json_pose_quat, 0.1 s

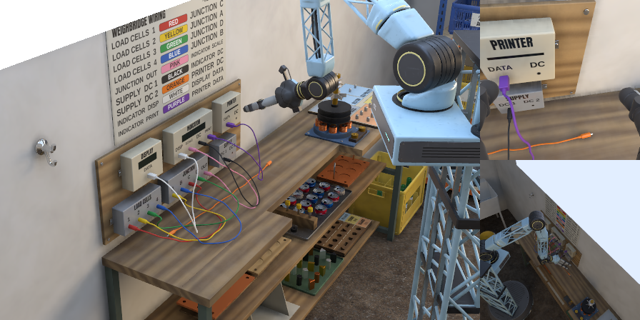R 471 -555 1100, 66 -59 -47, -67 -74 -1, 138, tips 0 -82 176, 30 125 157, 0 79 178, -30 123 158. Base. Camera 536 1766 2041, 1 -89 -45, -100 -1 1
{"arm": {"position": [0.471, -0.555, 1.100], "rotation": [0.179, 0.799, -0.309, 0.484], "gripper": 0.138, "thumb": [0.000, -0.082, 0.176], "index": [0.030, 0.125, 0.157], "middle": [0.000, 0.079, 0.178], "ring": [-0.030, 0.123, 0.158]}, "base": [0.000, 0.000, 0.000]}

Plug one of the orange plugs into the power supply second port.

{"arm": {"position": [0.456, -0.564, 1.097], "rotation": [0.190, 0.802, -0.336, 0.457], "gripper": 0.126, "thumb": [0.000, -0.073, 0.176], "middle": [0.000, 0.074, 0.178], "ring": [-0.030, 0.125, 0.157]}, "base": [0.000, 0.000, -0.001]}
